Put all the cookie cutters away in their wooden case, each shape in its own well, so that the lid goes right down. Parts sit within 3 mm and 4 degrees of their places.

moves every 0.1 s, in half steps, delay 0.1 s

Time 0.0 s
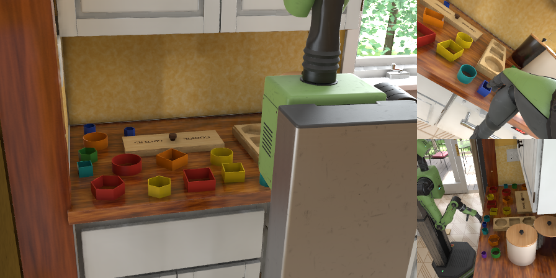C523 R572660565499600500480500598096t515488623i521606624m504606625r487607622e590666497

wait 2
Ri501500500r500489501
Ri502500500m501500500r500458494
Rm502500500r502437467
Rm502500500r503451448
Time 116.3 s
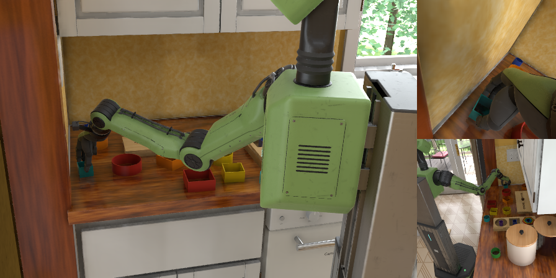C523 R409668591485599492454501589038t515519624i524573625m506572625r490541564e498636552

R500468500r500500497
R502456498500502500500r500500497
R501450506500504500500
R498452522500506500500i499495499r500501497
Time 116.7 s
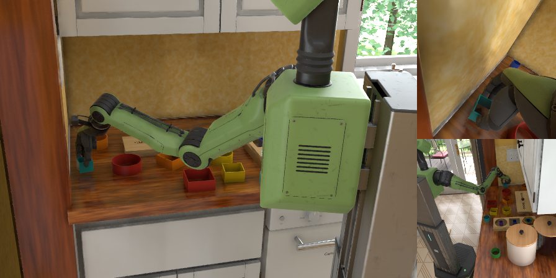C523 R409663591485599492455500589038t515519624i524572625m506572625r490541560e497635553

R497464534500506500500
R498476536500506500500t500511499i499499500m500492498r500501498
R499488528500504500500t499511498i500499500m500490497r500501498
R500494516
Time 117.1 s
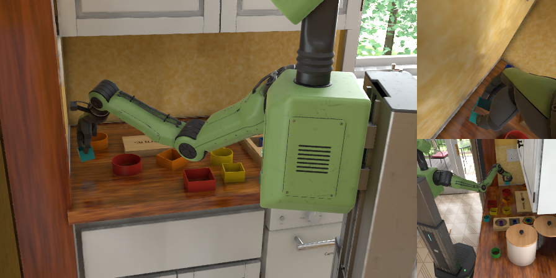C523 R409655597485599493459500591035t516520624i523568625m506573626r490542557e494630556

hold
hold
hold
R509500513500508502500
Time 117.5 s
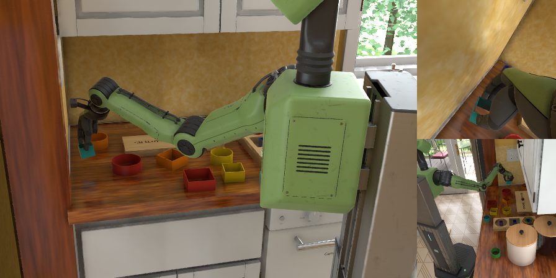C523 R409654599485599493460500592035t516521624i524568625m506573626r490542556e494629556

R519500528498516504500
R531500549498524504500
R539502562499530506500
R543502570499534506500
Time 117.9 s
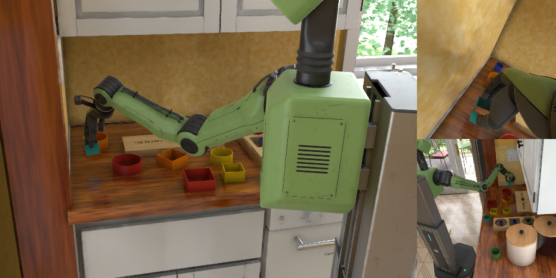C523 R413654606481598494471500596035t516521624i524568625m506573626r490542556e496628559

R546500572499534508500
R548500576499534508500
R548500574501534508500
R541500562501528506500
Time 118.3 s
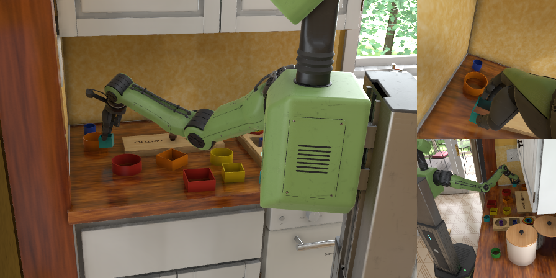C523 R422655621475597499495500600035t516521624i524568625m506573626r490542556e501627565

R531500547500520504500
R519500524
hold
hold
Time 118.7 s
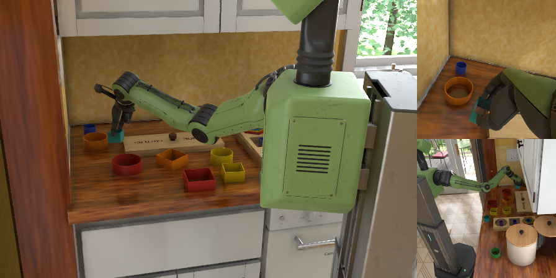C523 R427655630472596502507500600035t516521624i524568625m506573626r490542556e503624569

hold
B499500501
R500500500 B494500507
B485500518
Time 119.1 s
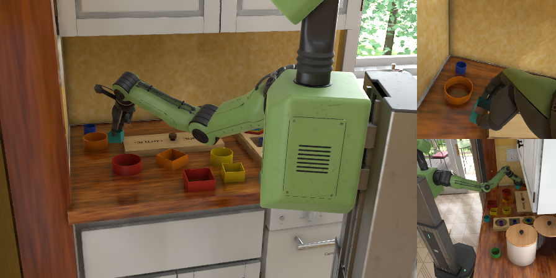C523 R427655629473596502507500600035t516521624i524568625m506573626r490542556e504625569

B474499531
R504494496 B463499544
R504494496t498511498i500500501m499489496r500501500 B453498555
R502496496 B445497565
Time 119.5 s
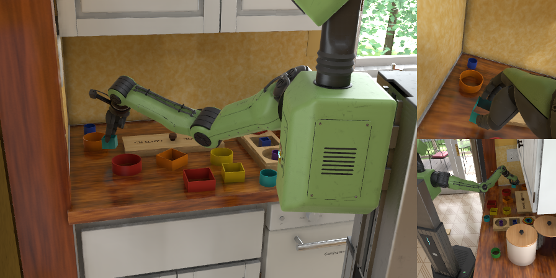C523 R424655615473596499497500600035t516521624i524568625m506573626r490542556e505624564

B438496573
B434495577
R502500500 B431495580
B431495580
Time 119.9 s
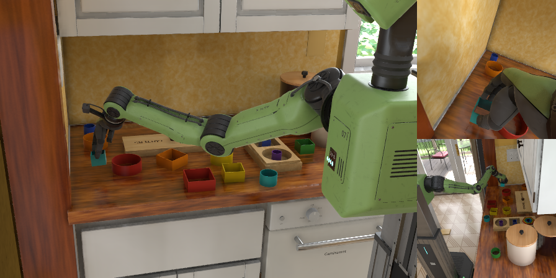C523 R421655582473596493476500597035t515521624i524568626m505572626r490543556e511624550

B432495578
B435495575
B440496569
B447497560
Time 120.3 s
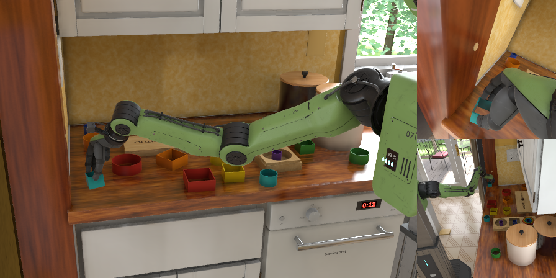C523 R427654549475596488455500589035t515521624i524568626m505572626r490543556e521625537

B456497551
R496502500 B466498540
B476499527
R496502500 B487499512
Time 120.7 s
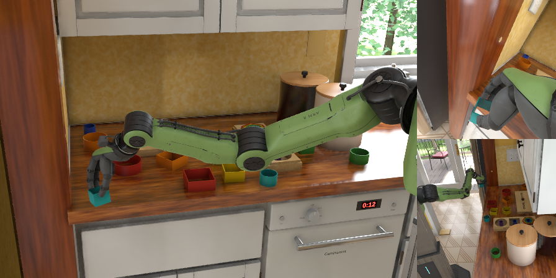C523 R434654529477596484443500582035t515521624i524568626m505572626r490543556e530625529

R496502504 B493499501
B490499490
B479500479
R504496504 B466500467
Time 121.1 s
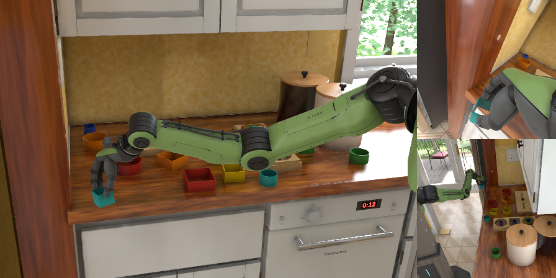C523 R436655532478596485443500583035t515521624i524568626m505572626r490543556e533624531

R509492507498502502500 B455501455
R509494507 B446502447
B439503438
B433504434
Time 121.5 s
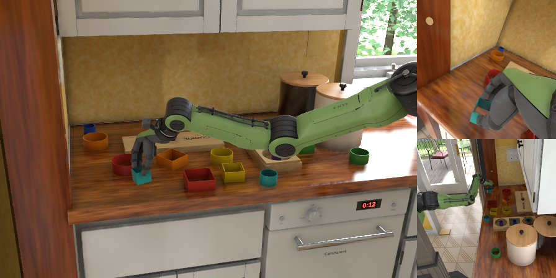C523 R461655567475596488455500589035t515521624i524568626m505572626r490543556e553625551

B430504431
R504496502 B429505431
B430505431
B433505435
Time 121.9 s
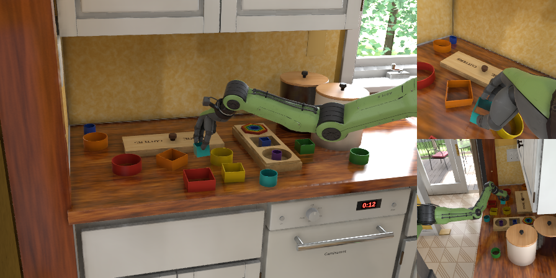C523 R504655613473596492473500596035t515521624i524568626m505572626r490543556e591625580

B438504442
B444503448
R498500496 B453503456
R498500496 B463502465
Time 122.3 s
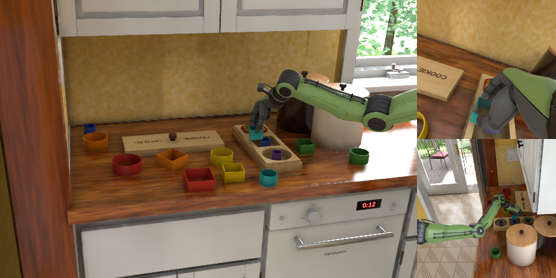C523 R548655646472596497488500599035t515521624i524568626m505572626r490543556e630624600

B474502477
R495502494 B486501489
R493502495
hold
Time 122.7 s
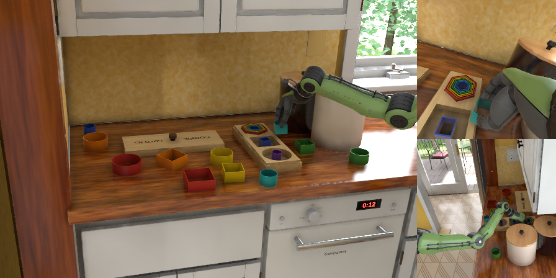C523 R567654656472596498495500600035t515521624i524568626m505572626r490543556e649624606

hold
hold
hold
Rt500510499i500500499m501489496
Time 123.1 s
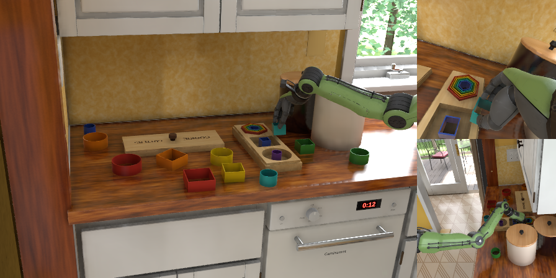C523 R565655656472596498494500600035t515521624i524568626m505572626r490543556e649625606

hold
hold
R489500489500494500500 B500500500
R475498476500486500500
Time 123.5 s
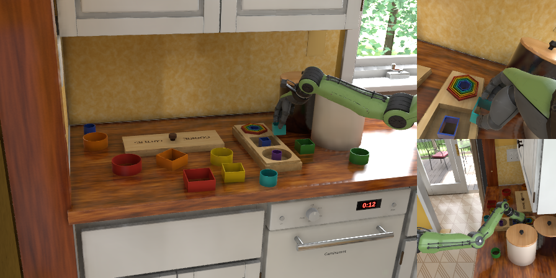C523 R565655656472596498494500600035t515520625i524568624m507572625r490543556e649625606

R456498458500476500500
R445498449500472500500
R449500453500474500500
R462500466500482500500
